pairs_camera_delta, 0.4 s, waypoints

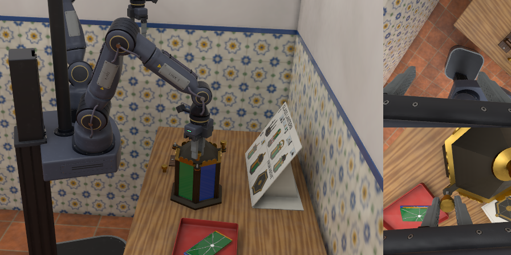R 21 90 1702, -4 91 42, 59 -32 74, 25. L -243 -428 2222, -4 91 42, 51 38 -77, 110. Camera 1040, 4 -90 -43

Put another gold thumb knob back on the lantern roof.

R: position x=+0 y=+8 z=+4 rotation rx=+0.5 ry=-0.3 rz=-0.5 grip=-4 | L: position x=+0 y=+0 z=+0
